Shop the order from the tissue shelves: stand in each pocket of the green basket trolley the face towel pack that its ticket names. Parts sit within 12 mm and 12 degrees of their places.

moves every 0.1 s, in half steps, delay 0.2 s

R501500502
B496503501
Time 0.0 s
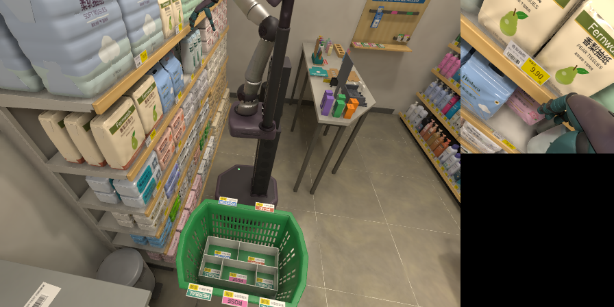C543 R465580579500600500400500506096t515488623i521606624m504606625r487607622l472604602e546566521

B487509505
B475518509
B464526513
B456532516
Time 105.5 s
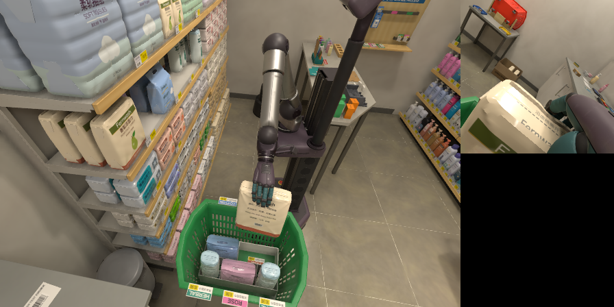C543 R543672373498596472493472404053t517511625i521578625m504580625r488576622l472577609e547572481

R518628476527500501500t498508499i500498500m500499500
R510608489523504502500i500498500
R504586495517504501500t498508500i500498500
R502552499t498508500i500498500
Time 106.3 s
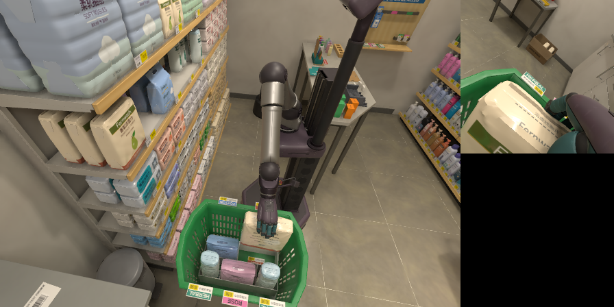C543 R549703364501600497499497400057t516508625i521579626m503581626r488576622l472577609e546586452

Rt500519498i500493499
Rt499515499i500495500
Rt499511499i500496500m500497499
Rt499508499i500497500m500498499
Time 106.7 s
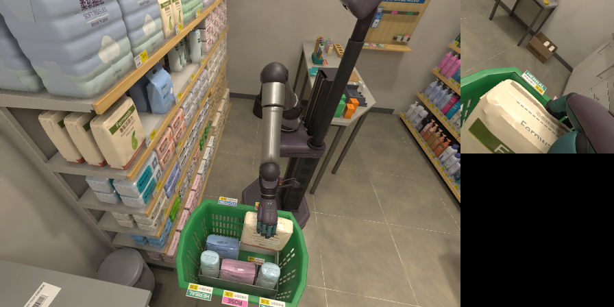C543 R549703364500600497499497400053t516512624i521578625m504581625r488576622l472577609e546586452

R500506500t499507500i500498500m500498500
R499528498t499507500m500498500
R498554494t499507500
R498576494i500498500
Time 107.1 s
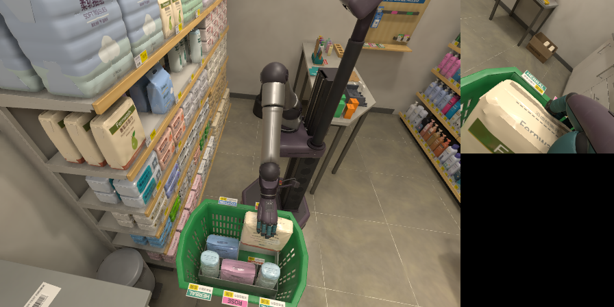C543 R549704364500600497499497400055t516511625i521579625m504581625r488576622l472577609e546586452

R500592493t499511499i500497499
R499606498t499513499i500495500
R501614502t500518498i500493499m501496499
R501618502t499515498i500494499
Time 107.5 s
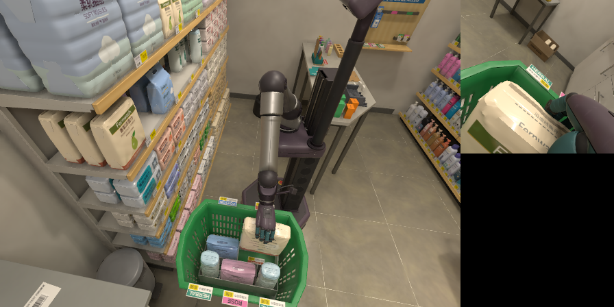C543 R548716363501600497499497400056t516510625i521579625m503581626r488576622l472577609e544595443

R502616503t499512499i500496500e504586437
R502608503t499508499i500497500m500498500
R502598503t499507500i500498500
R501590502t499507500
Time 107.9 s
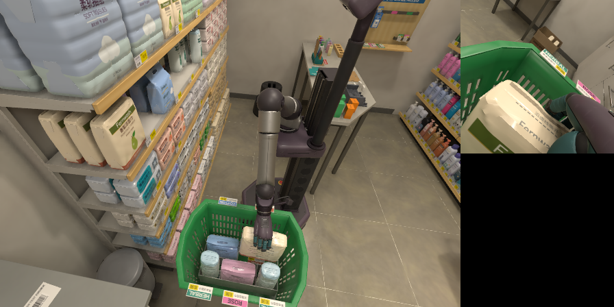C543 R548733363501600497499497400052t517512625i521578625m504581625r488576622l472577609e544605435

R501586502t499507500i500498500
R501586502m500498500
R501582502t499510499i500497500
R501574502t499513499i500495500m500497499
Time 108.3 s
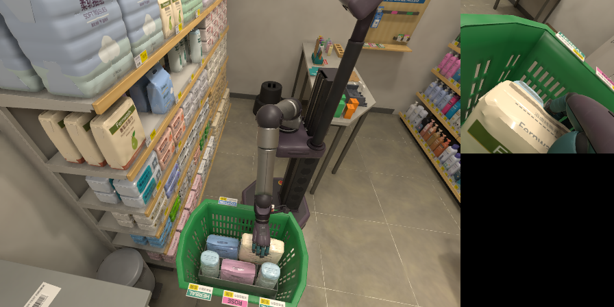C543 R548750363500600497499497400057t516509625i521579625m504581626r488576622l472577609e543620427

R501560502t499511499i500497500m501498499r500499500l500500501
R501538502t499502501i500505501m501505500r500507500l501505501
Rt499491500i500514500m500513500r500516500l500517498
Rt499488500i500516500m500514500r500517500l500518496
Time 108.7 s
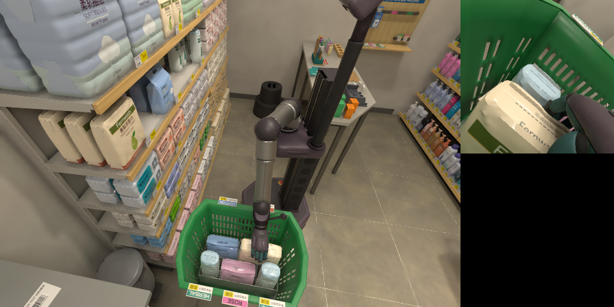C543 R548762363500600498499498400056t516510625i521579626m504582626r488577622l472578609e543630424

Rt499489499i500513499m500510499r500514499l500513496
Rt500492499i500506499
Rt500496499i500501500m500501500l500501500
hold
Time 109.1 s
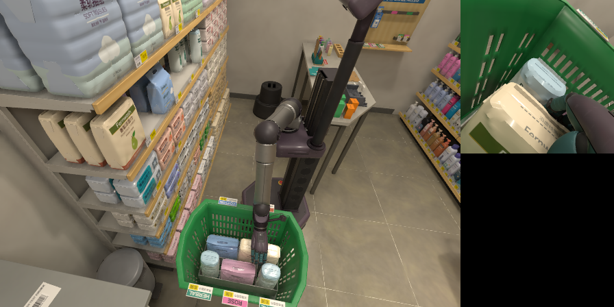C543 R548764363500600497499497400085t515497625i521596626m504596626r488595622l472597606e543631424

hold
Rt500501500
R501492502t500502501l500501500
R501472502t500502501
R501446502i500501500m500501500r500501500
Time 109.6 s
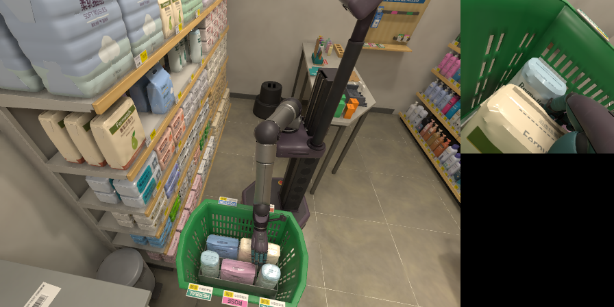C543 R548764363500600497499497400090t515493624i521597626m504597625r488598622l472598606e543631424

R501420502t501502500
R501404502t501501500m500502500r500501500l500501500
R501394504m500501500r500501500
R497388509t500499500i500501500m500502500r500502500l500501499
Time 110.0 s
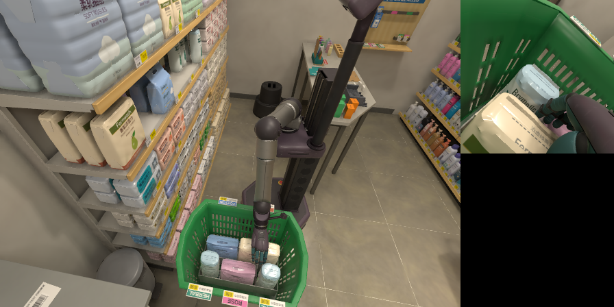C543 R548757363500600497499497400089t515494624i521598626m504598625r488599622l472598605e543625426

R493384519500502500500m500501500
R486382530t500498500i500502500m500502500r500502500l499503499
R481382544502504499500l499504498
R475382557503506501500t500498500i500502500m500502500r500502500l499504498
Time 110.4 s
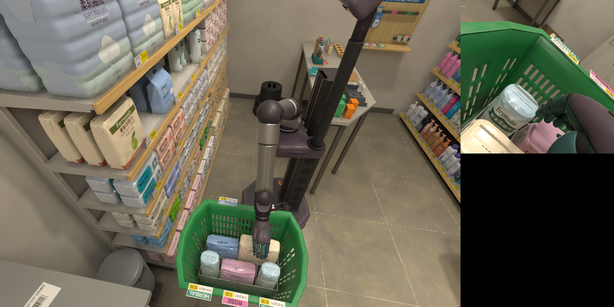C543 R548741364500600497499497400091t515494624i521599626m504600626r488600622l473597606e544611432

R468382569503506501500l500502499
R465382578503508501500t500498500i500502500m500502500r500502500l500502499
R461384583502508499500
R461384583502508499500t500498500i500503499m500503500r500503500l500501499
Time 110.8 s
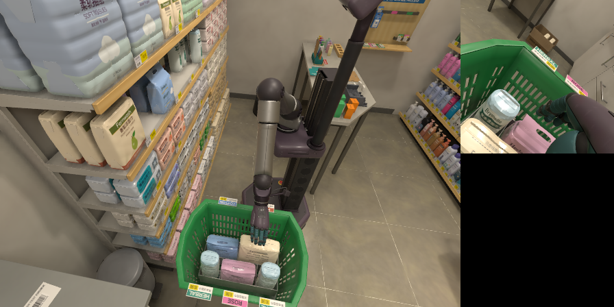C543 R544722371500600498496498400095t515491624i521601626m504602626r488602622l472602604e543595445

R461384583502508499500r500502500
R461386583503508501500t500498500i499502500m500502500r500502500l500502499
R464392581503508501500
R467402574503508501500t500499500i500501500m500501500r500501500
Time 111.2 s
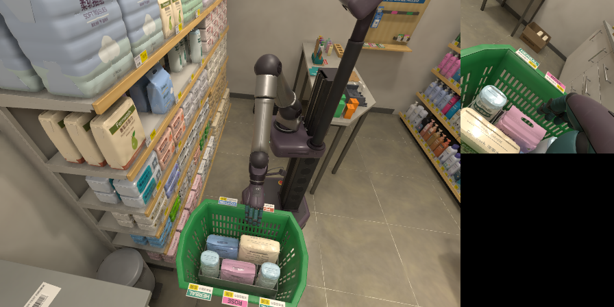C543 R538704384500600498491498400096t515490624i522604625m504605626r487605622l472601604e541582465

R473418561
R479436548502504499500
R486460530
hold
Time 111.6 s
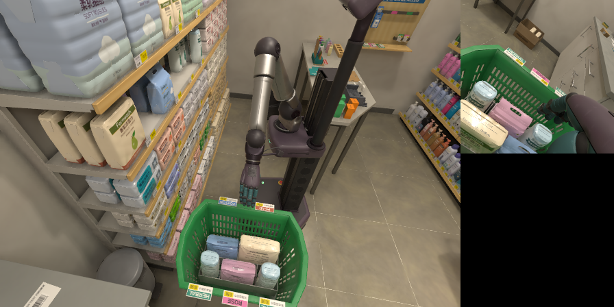C543 R532688396500600499487499401096t515488623i521605624m504606626r487607622l472604602e541574486

hold
hold
hold
hold
